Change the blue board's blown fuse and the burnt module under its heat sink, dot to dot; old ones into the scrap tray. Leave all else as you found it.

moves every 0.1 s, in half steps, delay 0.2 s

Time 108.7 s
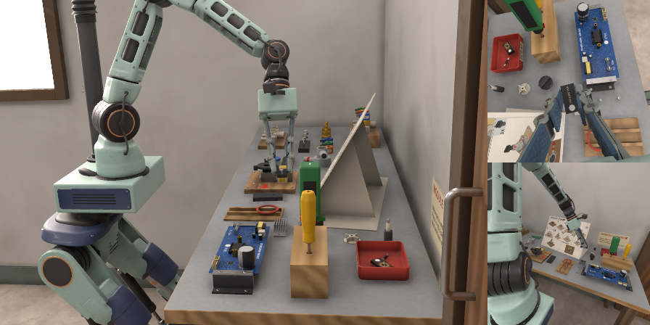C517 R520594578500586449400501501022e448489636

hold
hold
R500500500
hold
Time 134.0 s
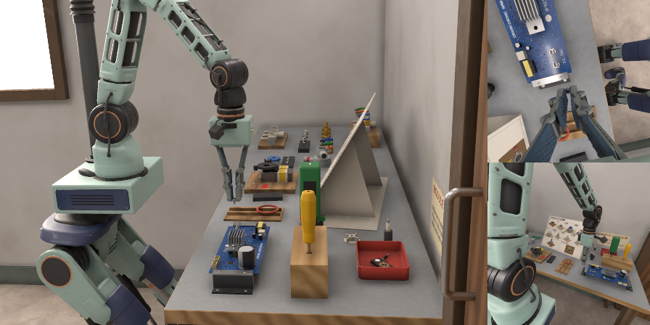C517 R492608572499600501401499515008e437485616

R508500417
R508502417
R506512434498500501500
R504522455
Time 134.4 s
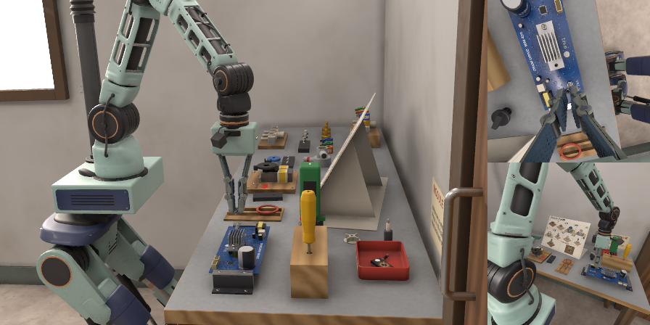C517 R494608553498600500401498515008e448489610

R502526478
R501524493500500500500
R500516500
hold
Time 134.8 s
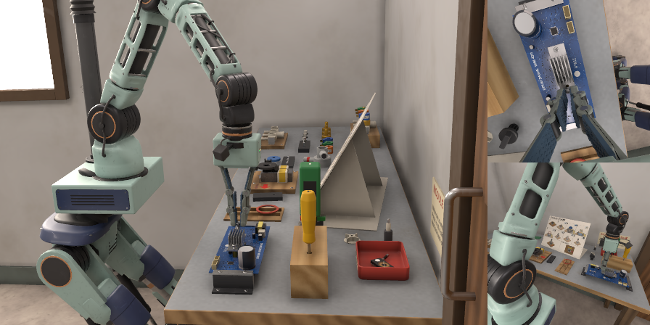C517 R494613545497600500401497515008e454493604

hold
hold
R500504500
R500508500
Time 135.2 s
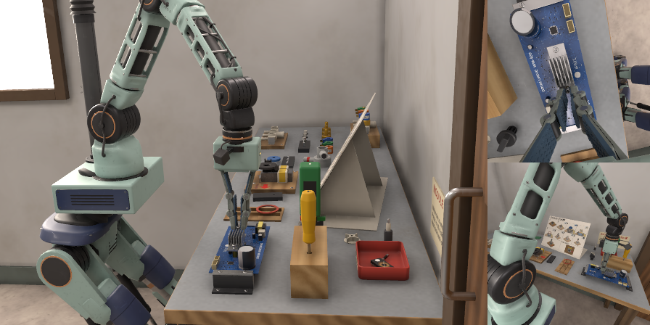C517 R494614545497600500401497515008e455494603

R501512502
R501512502
R500510500
R500508500
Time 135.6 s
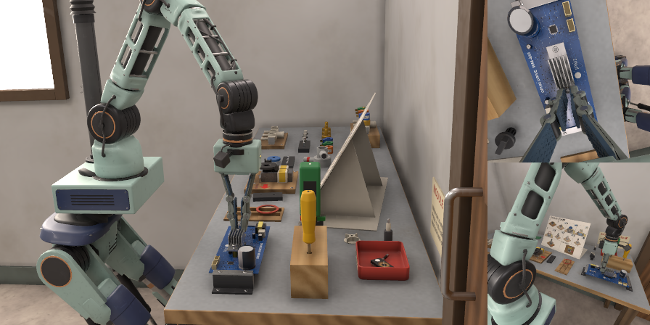C517 R494616545497600500401497515008e456494603

R500506500
hold
hold
R498502501500500500510
hold
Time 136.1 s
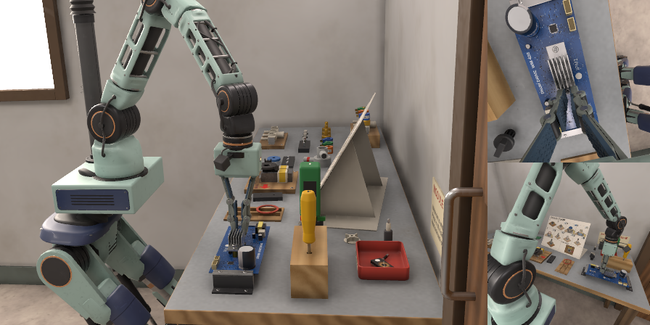C517 R494618545498600500401498515008e457495602

hold
hold
hold
hold
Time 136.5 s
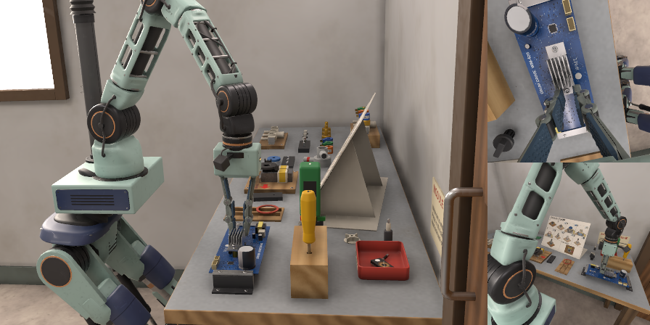C517 R494618545498600500401498515018e456495602

R500486500
R502470499
R502452499
R502440499500500500503
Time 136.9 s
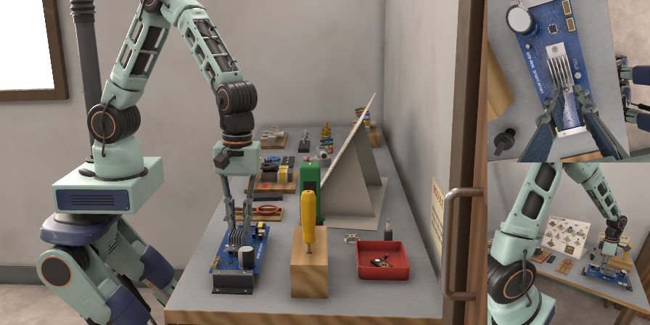C517 R494616545497600500401497515018e456494602

R505434497498500501500
R512432496496500502506e485488519
R520426496495498503500e491492521
R531420495493498504510
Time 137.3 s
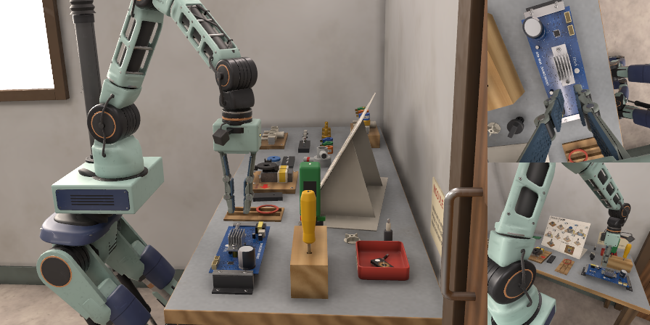C517 R495603544497600499401498515023e450491605

R541416492489496506500
R552418491485496506518
R564420493482498505500
R572428496480498504522
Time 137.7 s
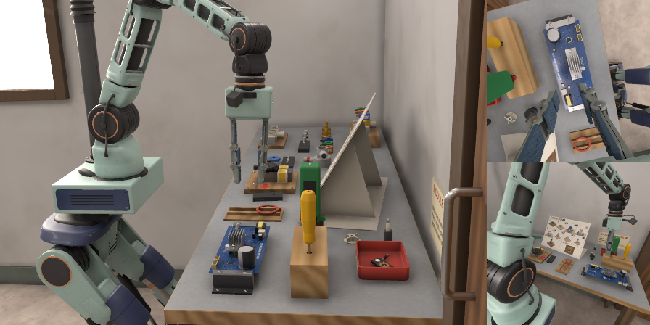C517 R502585543495600492401496513038e449489609

R583442499477498503500
R588456504473498501512
R585480507472500499500
R574500511476500497500
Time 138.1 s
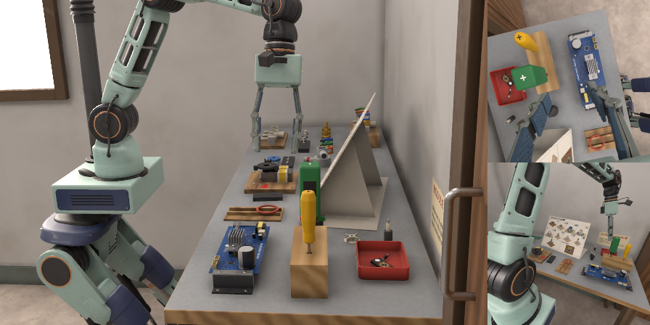C517 R518570543492597477401495513066e454492612

R555512510482500496500
R538512507486500496500
R520506503
hold
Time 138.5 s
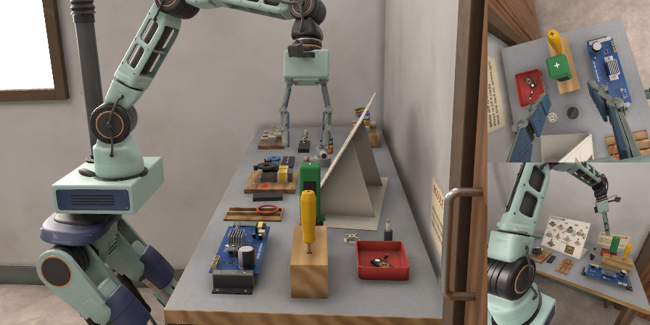C517 R532570545493592461401499514068e462496617

hold
hold
R500516496
R500532487e511508503
